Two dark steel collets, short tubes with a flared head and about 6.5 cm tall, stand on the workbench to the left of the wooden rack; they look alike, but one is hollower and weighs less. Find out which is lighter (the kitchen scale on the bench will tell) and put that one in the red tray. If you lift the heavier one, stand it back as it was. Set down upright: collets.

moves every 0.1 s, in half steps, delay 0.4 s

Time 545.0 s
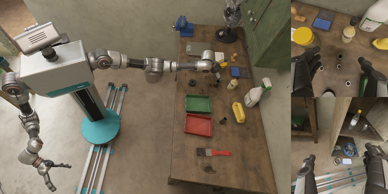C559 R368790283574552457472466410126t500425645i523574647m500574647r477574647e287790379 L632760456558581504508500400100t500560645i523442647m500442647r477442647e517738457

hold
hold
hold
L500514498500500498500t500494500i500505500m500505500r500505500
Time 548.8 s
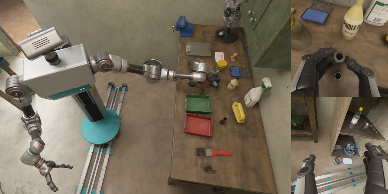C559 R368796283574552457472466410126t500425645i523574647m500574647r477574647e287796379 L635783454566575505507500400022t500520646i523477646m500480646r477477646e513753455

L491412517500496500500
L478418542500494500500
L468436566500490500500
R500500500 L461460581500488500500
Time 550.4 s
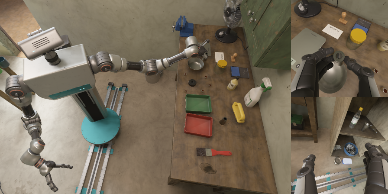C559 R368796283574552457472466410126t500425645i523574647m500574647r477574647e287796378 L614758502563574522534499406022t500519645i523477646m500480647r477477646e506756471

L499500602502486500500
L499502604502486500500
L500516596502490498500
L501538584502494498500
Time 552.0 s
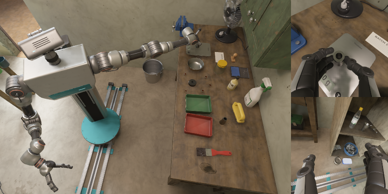C559 R368796283574552457472466410126t500425645i523574647m500574647r477574647e287796378 L612777559556574537556500417022t500519645i523477646m500480647r477477646e513724485

L484498523500496500500e484518519
L484498525e484516519
L486498521500498498500e491510515
L493498511e495504508
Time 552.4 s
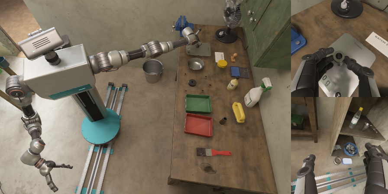C559 R368796283574552457472466410126t500425645i523574647m500574647r477574647e287796378 L612777559556574537555500417022t500519645i523477646m500480647r477477646e513724485

L498498504e498500504
Le500500502
Le500500500
Le500500500
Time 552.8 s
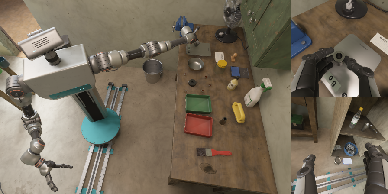C559 R368796283574552457472466410126t500425645i523574647m500574647r477574647e287796378 L609777563555574538557500418022t500519645i523477646m500480647r477477646e510727488

Le500500500
Le500500500
hold
L500502498
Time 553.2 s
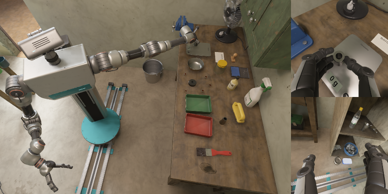C559 R368796283574552457472466410126t500425645i523574647m500574647r477574647e287796379 L609777564555574539558500418022t500519645i523477646m500480647r477477646e510727489

L500508500
L500510500
L498508500
L500508500
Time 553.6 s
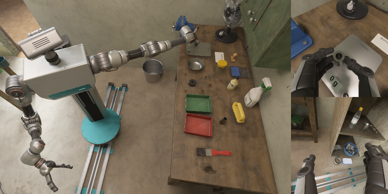C559 R368796283574552457472466410126t500425645i523574647m500574647r477574647e287796379 L609777564555574539558500418022t500519645i523477646m500480647r477477646e510727489

L500512500e493510509
L500498500e500500500
L498498504e502494496
hold
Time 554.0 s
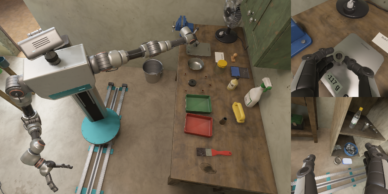C559 R368796283574552457472466410126t500425645i523574647m500574647r477574647e287796379 L609779564555574539557500418022t500519645i523477646m500480647r477477646e511726488

L498500500
hold
hold
Lt500502500m500509497
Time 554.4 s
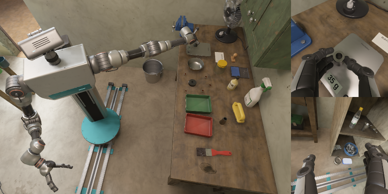C559 R368796283574552457472466410126t500425645i523574647m500574647r477574647e287796379 L609779564555574539557500418022t500519645i523477646m500479647r477477646e511726488

Lt500501500m500503499
L498502502i500499500m500499500r500499500
Li500498500m500497500r500498500
L500500500t500500499i500497500m500497500r500497500
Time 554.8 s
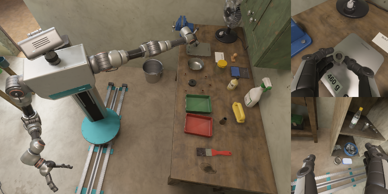C559 R368796283574552457472466410126t500425645i523574647m500574647r477574647e287796379 L609779564555574539558500418022t500519645i523477646m500479647r477477646e511726488

Lt500501499i500497500m500497500r500497500
Lt500507499i500494500m500494500r500494500
Lt500510500i500493500m500493500r500493500
Lt500508500i500496500m500495500r500496500
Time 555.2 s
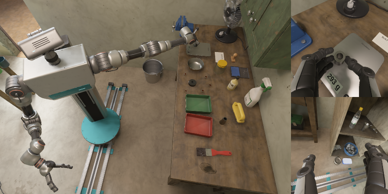C559 R368796283574552457472466410126t500425645i523574647m500574647r477574647e287796379 L609779564555574539558500418025t500522646i523476646m500479647r477476646e511726488

Li500499500r500499500
Li500502500r500502500
hold
hold
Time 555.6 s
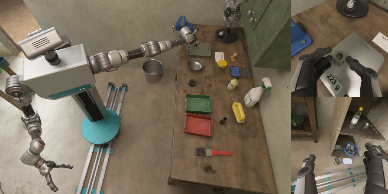C559 R368796283574552457472466410126t500425645i523574647m500574647r477574647e287796379 L609779564555574539558500418037t500527645i523470646m500472647r477470646e511726488

Lt500491500i500507500m500506502r500507500
Lm500511498
Lm500512497
Lm500513496
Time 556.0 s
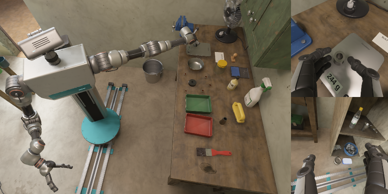C559 R368796283574552457472466410126t500425645i523574647m500574647r477574647e287796379 L609779564555574539558500418042t500531645i523471646m500471647r477471646e511726488

Lm500511497
Lt500497500m500511497
Lt500495499m500511496
Lt500492498m500511496
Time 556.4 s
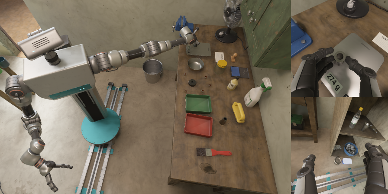C559 R368796283574552457472466410126t500425645i523574647m500574647r477574647e287796379 L609779564555574539558500418025t500523645i523477646m500480645r477477646e511726488

Lt500490497
Lt500487496
Lt500486495
hold
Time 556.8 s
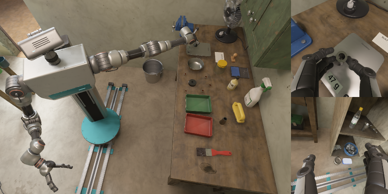C559 R368796283574552457472466410126t500425645i523574647m500574647r477574647e287796379 L609779564555574539558500418022t500524646i523477646m500484645r477477646e511726488

L500496502
L502478500e509476493
L502458494e502502498
L502434482e488544505
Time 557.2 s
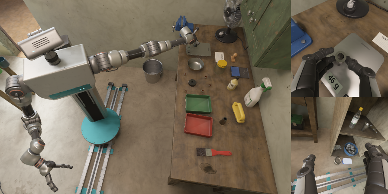C559 R368796283574552457472466410126t500425645i523574647m500574647r477574647e287796379 L609779564555574539558500418021t500521645i523477646m500482645r477477646e511726488

L496420476502500502500e484550503
L499426446502506500500
L499446416500510500500
L503468398500512500500
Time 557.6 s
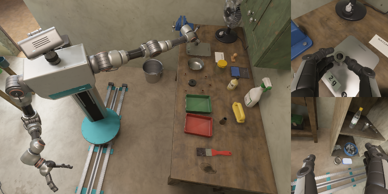C559 R368796283574552457472466410126t500425645i523574647m500574647r477574647e287795379 L609773563555574538557499418021t500520644i523477646m500481646r477477646e511725488

L505486392500514500500
L503496390500516502500
L503498390498518502500
L505498390498518500500
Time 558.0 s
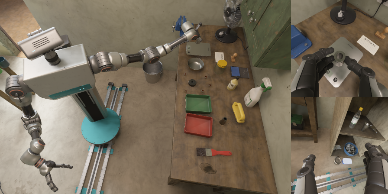C559 R368796283574552457472466410126t500425645i523574647m500574647r477574647e287796379 L609759550557574536554500416021t500520644i523477646m500481646r477477646e508739486

L507498390500518500500
L513500391500520502500
L521500393498520502500
L531498394498520500500e508502477
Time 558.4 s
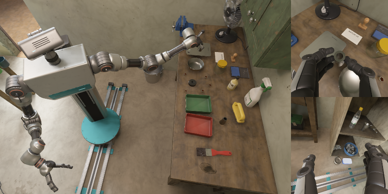C559 R368796283574552457472466410126t500425645i523574647m500574647r477574647e287796379 L609758526560574530544501410021t500520644i523477646m500481646r477477646e506752478

L537500397498520500500e512494481
L541498399500518500500e516486479
L545498399500518500500e520480478
L546500402498518500500e524476476
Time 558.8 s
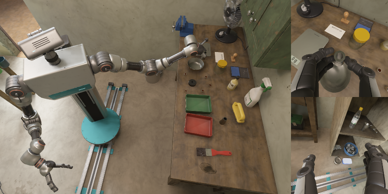C559 R368796283574552457472466410126t500425645i523574647m500574647r477574647e287796379 L613758502563575521531501405021t500520644i523477646m500481646r477477646e506757470

L546500404498516500500e524472474
L546506404498514500500e524470474
L544520407498512500500
L534550427500510500500
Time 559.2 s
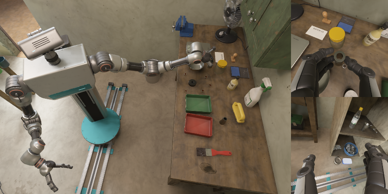C559 R368796283574552457472466410126t500425645i523574647m500574647r477574647e287795379 L622758480565575513519501402021t500520644i523477646m500481646r477477646e509755466

L524572448
L514580471498504500500
L507574489
L500558496
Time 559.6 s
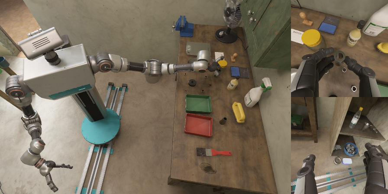C559 R368796283574552457472466410126t500425645i523574647m500574647r477574647e287796379 L631760462566575507511500401021t500520644i523477646m500481646r477477646e514748459

L498540500500500498500
L498522502
L498512500
L498506500
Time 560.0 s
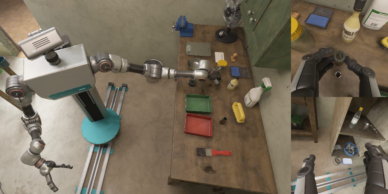C559 R368796283574552457472466410126t500425645i523574647m500574647r477574647e287796378 L635778454566575505507500400021t500520644i523477646m500481646r477477646e514751455

hold
L500502500
hold
hold
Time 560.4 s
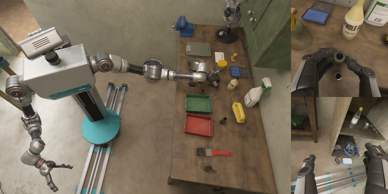C559 R368796283574552457472466410126t500425645i523574647m500574647r477574647e287796378 L635783454566575505508500400021t500520644i523477646m500481646r477477646e513753454

Lt500501500m500510496
Lm500504499
Li500499500m500499500r500499500
Lt500499500i500498500m500498501r500498500
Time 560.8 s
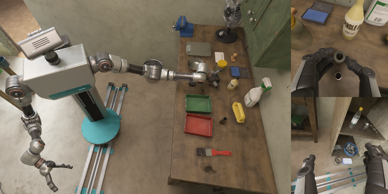C559 R368796283574552457472466410126t500425645i523574647m500574647r477574647e287796379 L635783454566575505508500400021t500520644i523477646m500481646r477477646e513753454

Lt500500499i500497500m500497500r500497500
Lt500502500i500497500m500497500r500497500
Lt500507500i500494500m500493500r500494500
Lt500513500i500489500m500488500r500489500
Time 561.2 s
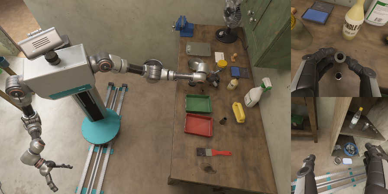C559 R368796283574552457472466410126t500425645i523574647m500574647r477574647e287796379 L635783454566575505508500400024t500522645i523477646m500480646r477477646e513753454

Lt500517500i500485500m500484500r500485500
Lt500518500i500484500m500483500r500484500
Li500490500r500490500
hold
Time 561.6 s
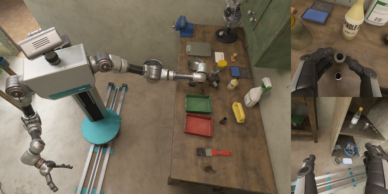C559 R368796283574552457472466410126t500425645i523574647m500574647r477574647e287796379 L635783454566575505508500400029t500524644i523474647m500477646r477474647e513753454

hold
hold
L500498500
L500482500t500501500e503492508
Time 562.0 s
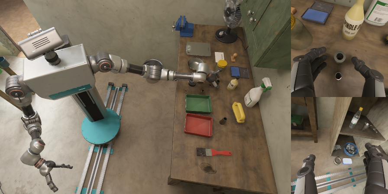C559 R368796283574552457472466410126t500425645i523574647m500574647r477574647e287796379 L635783454566575505508500400066t500542645i523457647m500458646r477457647e513753454

L500462498e505486510
L499442492500504500500
L498432478500506500500
L494446447500510500500
L491470419500512500500
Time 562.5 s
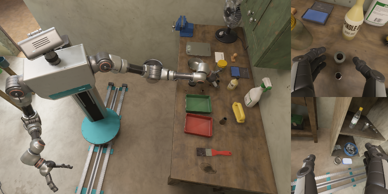C559 R368796283574552457472466410126t500425645i523574647m500574647r477574647e287796379 L635782454566575505508500400070t500545645i523456647m500457646r477456647e513753455

L492488405500516498500
L492498401498518498500e500508478
L490502403498518498500
L490502403498520498500
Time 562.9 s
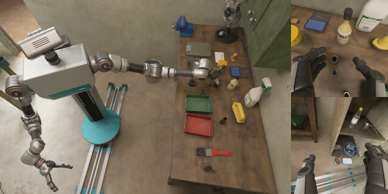C559 R368796283574552457472466410126t500425645i523574647m500574647r477574647e287795379 L635770450567574503504500400071t500545645i523456647m500457646r477456647e514750454

L490504401498520498500
L490504403500520498500
L490502403500518500500
L490504403498516500500e503492462
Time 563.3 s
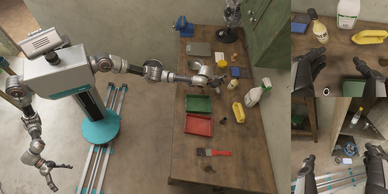C559 R368796283574552457472466410126t500425645i523574647m500574647r477574647e287796378 L632768427568573494491501400071t500545645i523456647m500457646r477456647e515751449

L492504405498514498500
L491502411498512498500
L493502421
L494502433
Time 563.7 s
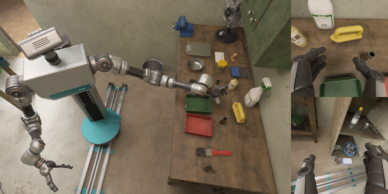C559 R368796283574552457472466410126t500425645i523574647m500574647r477574647e287796378 L630768404567573484476501403071t500545645i523456647m500457646r477456647e515752440

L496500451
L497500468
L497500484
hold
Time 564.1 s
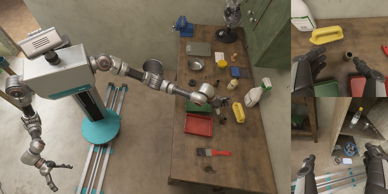C559 R368796283574552457472466410126t500425645i523574647m500574647r477574647e287796379 L628769384566572478469500405071t500545645i523456647m500457646r477456647e515750430

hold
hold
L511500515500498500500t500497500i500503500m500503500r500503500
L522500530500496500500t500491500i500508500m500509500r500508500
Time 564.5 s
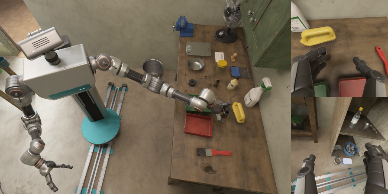C559 R368796283574552457472466410126t500425645i523574647m500574647r477574647e287796379 L628769376566572478469500405071t500545645i523456647m500457646r477456647e515748424

L530502545500494500500t500497500i500501500m500501500r500501500
L536510553500492500500t500490499i500505500m500505500r500505500
L531534541500494500500t500497500i500504500m500503500r500504500
L522556522500494500500t500495500i500505500m500505500r500505500
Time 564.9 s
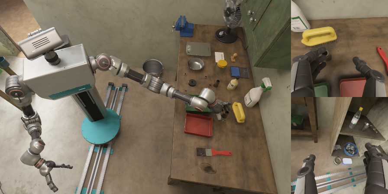C559 R368796283574552457472466410126t500425645i523574647m500574647r477574647e287796379 L629769378566572479470500405069t500544645i523457647m500458646r477457647e515748424

L515562507i500505500m500505500r500505500
L510556501t500494500m500503500
L506542499t500485497i500507499m500507499r500507499
L502528498t500498500i500501500m500501500r500501500
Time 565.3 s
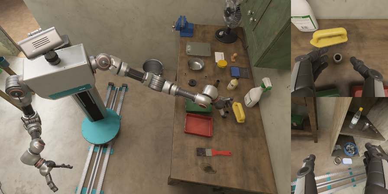C559 R368796283574552457472466410126t500425645i523574647m500574647r477574647e287795379 L635773387567572481473500404057t500537644i523462647m500462646r477462647e517744425

L500514500t500502500
Lt500506501i500499500r500499500
Lt500504501
L500500500
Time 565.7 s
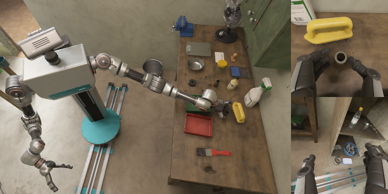C559 R368796283574552457472466410126t500425645i523574647m500574647r477574647e287796379 L638785388567572483475500403047t500532644i523467647m500467646r477467647e517742420

hold
L498492498
L496486498
L498488498
hold
